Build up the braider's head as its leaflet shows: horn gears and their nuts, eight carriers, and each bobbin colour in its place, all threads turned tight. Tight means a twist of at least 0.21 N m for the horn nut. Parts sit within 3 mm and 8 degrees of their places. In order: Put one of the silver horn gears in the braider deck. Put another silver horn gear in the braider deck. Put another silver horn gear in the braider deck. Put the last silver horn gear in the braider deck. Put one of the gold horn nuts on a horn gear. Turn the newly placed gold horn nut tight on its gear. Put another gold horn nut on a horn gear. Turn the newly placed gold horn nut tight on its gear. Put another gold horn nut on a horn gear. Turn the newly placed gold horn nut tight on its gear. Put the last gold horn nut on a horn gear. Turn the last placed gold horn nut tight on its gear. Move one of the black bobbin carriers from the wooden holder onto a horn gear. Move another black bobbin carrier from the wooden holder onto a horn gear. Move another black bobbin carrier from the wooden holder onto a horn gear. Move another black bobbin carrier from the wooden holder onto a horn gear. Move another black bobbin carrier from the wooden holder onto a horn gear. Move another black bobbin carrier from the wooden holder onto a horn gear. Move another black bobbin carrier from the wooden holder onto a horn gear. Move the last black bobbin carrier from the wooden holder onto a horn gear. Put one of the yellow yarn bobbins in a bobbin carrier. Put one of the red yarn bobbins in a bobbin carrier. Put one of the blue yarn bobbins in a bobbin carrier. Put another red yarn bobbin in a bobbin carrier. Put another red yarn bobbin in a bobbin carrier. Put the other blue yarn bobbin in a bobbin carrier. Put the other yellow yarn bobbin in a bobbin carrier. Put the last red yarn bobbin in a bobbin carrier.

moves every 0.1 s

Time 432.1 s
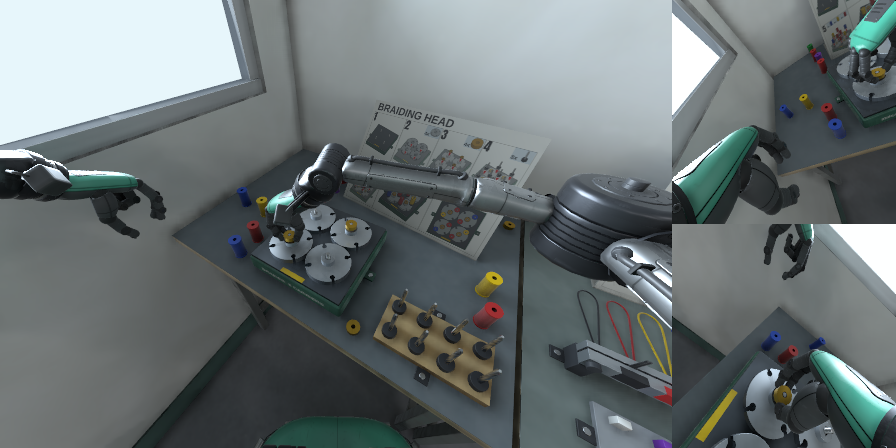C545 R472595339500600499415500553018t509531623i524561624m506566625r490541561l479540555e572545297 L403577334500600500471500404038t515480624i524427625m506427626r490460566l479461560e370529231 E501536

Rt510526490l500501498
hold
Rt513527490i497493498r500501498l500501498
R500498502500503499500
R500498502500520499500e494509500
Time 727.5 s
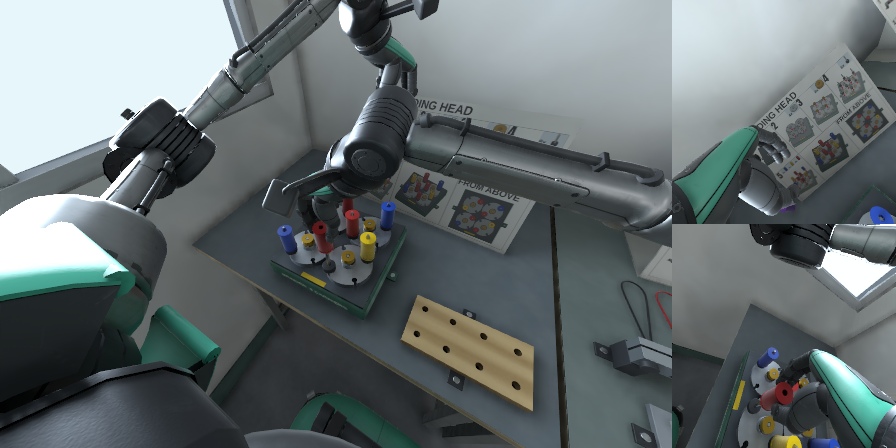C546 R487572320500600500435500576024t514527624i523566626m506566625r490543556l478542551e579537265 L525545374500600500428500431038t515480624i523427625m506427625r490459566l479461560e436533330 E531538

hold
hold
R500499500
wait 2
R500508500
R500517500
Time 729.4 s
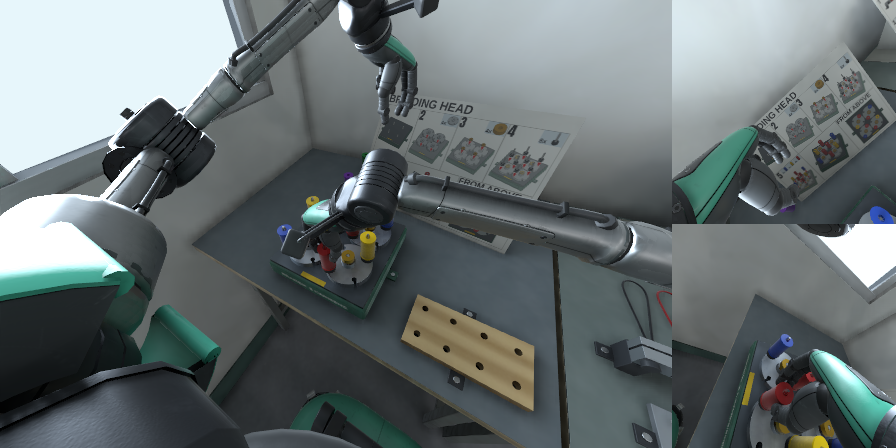C546 R487586319500600500435500576023t514527624i524566625m506566625r490543556l478542551e580543263 L525544374500600500428500431038t515480624i523427625m506427625r490459566l479461560e436533329 E531538

Rt499500500i500500501m500500501
Rt500499500i500501500m500501500
Rt500499500i500502500m500502500
Rt500498500i500502500m500503500
Rt500498500i500503500m500503500
Rt501493500i500507500m500506500r500498504l500499503
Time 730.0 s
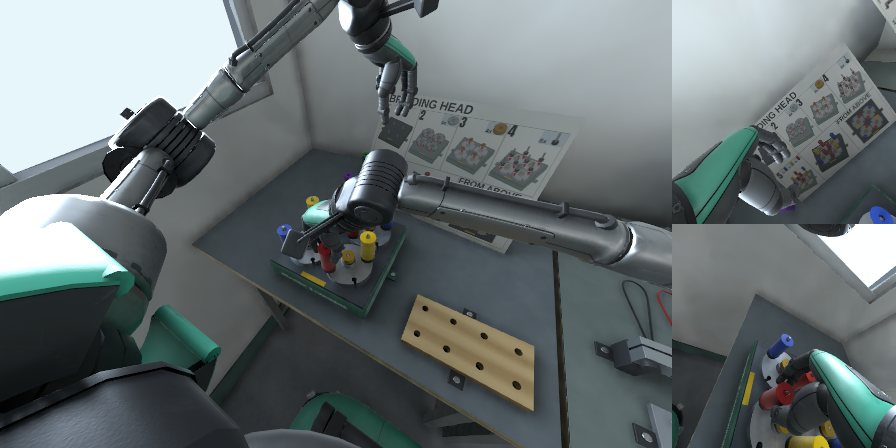C546 R487586319500600500435500576030t514524624i524569626m506569626r490543556l478542551e580543263 L525544374500600500428500431038t515480624i523427625m506427625r490459566l479461560e436533329 E531538

Rt501495500r500499503
Ri500504500r500498507l501498506
Rr500500504
Rr500500504l500500503
Rr500500502l500500502
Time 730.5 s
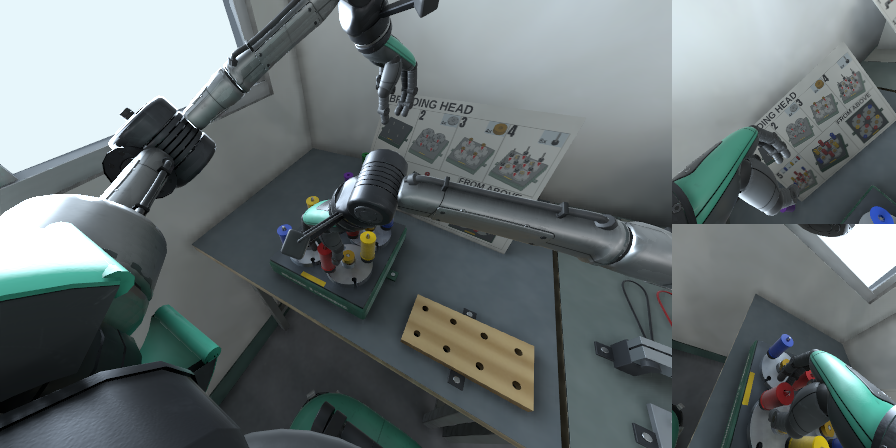C546 R487586319500600500435500576040t515520624i524575626m506574625r490541563l479540557e580543263 L525544374500600500428500431038t515480624i523427625m506427625r490459566l479461560e436533329 E531538

R500493500r500500502l500500502
R501482499
R509473498500502500500r500499501
R523472495500503500500r500499501l500500501
R539477492500505500500
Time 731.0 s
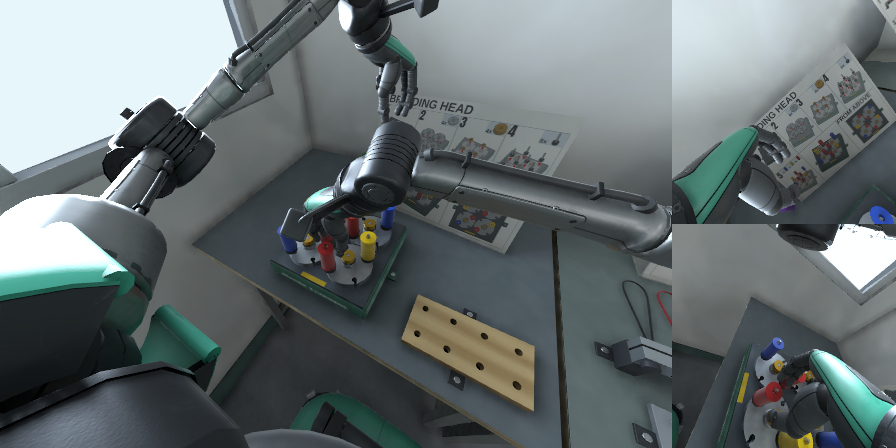C546 R491577319500600500437500578040t515519624i524575626m506574625r490541565l478539559e583540262 L525544374500600500428500431038t515480624i523427625m506427625r490459566l479461560e436533329 E531538

R550485489500506500500r500500501e536493474
R556492488500507500500e540495467
R557496488500508500500
R557499488499509499500
R557500488499509499500
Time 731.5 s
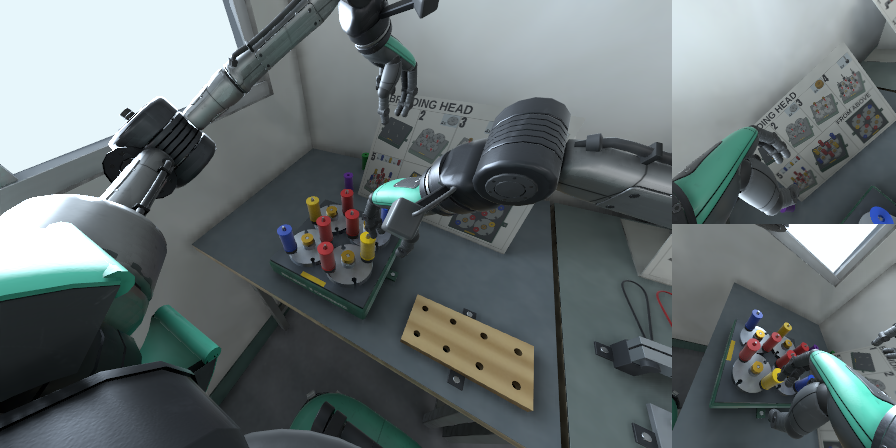C546 R518573313500600501448499585040t515519624i524575626m506574625r490541566l478539560e601539246 L525544374500600500428500431038t515480624i523427625m506427625r490459566l479461560e436533330 E531538

R558499488499509500500
R558499488499509500500
R558499488499510500500e522497454
R557499488499510500500e518496454
R557499489500509499500e515497454
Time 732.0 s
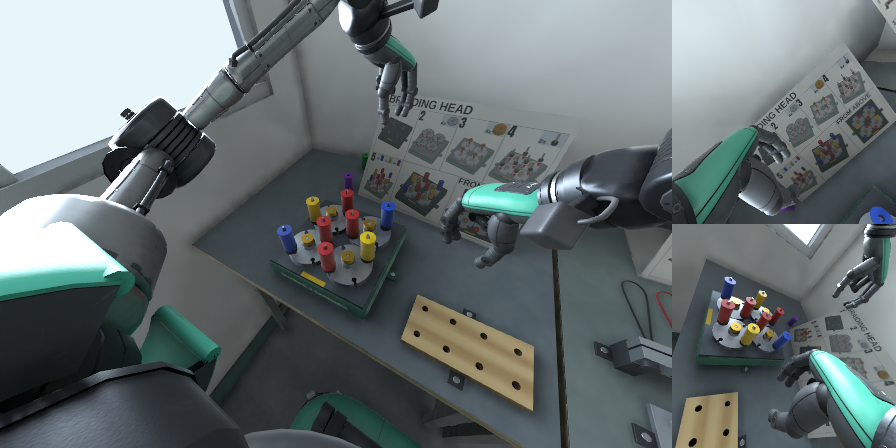C546 R544572307499600500461499592040t515519624i524575626m506574625r490541566l478539560e613539222 L525544374500600500428500431038t515480624i523427625m506427625r490459566l479461560e436533329 E531538

R557500488500508499500e511498456
R557501489500508500500
R556502489499507500500
R547507490499505500500
R534512493500504500500
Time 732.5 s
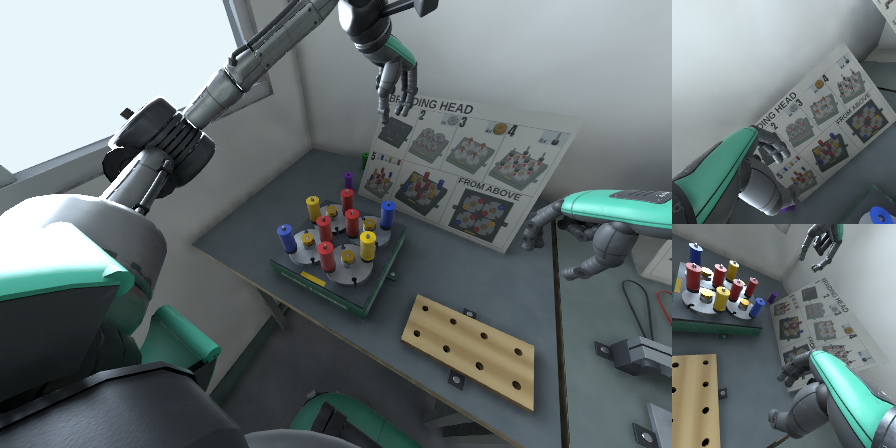C546 R572573301500600500473500596040t515519624i524575626m506574625r490541566l478539560e617538202 L525544374500600499428500431038t515480624i523427625m506427625r490459566l479461560e436533329 E531538

R520512496
R509507498
hold
hold
hold
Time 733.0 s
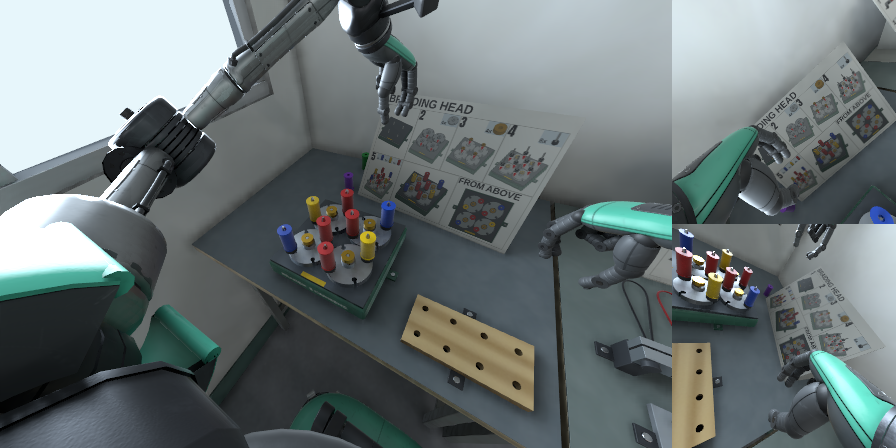C546 R580577300499600501476499597040t515519624i524575626m506574625r490541566l478539560e617539198 L525544374500600500428500431038t515480624i523427625m506427625r490459566l479461560e436533329 E531538

hold
hold
hold
hold
hold
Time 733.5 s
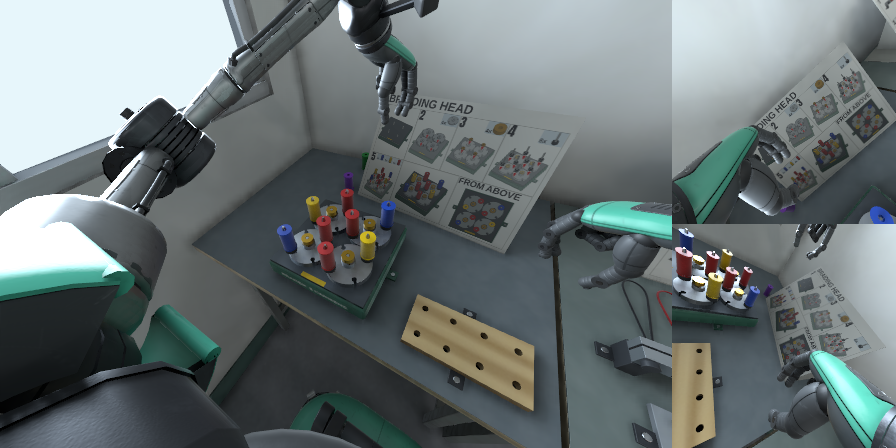C546 R580577300500600500476499597040t515519624i524575626m506574625r490541566l478539560e617539198 L525544374500600500428500431038t515480624i523427625m506427625r490459566l479461560e436533329 E531538

done
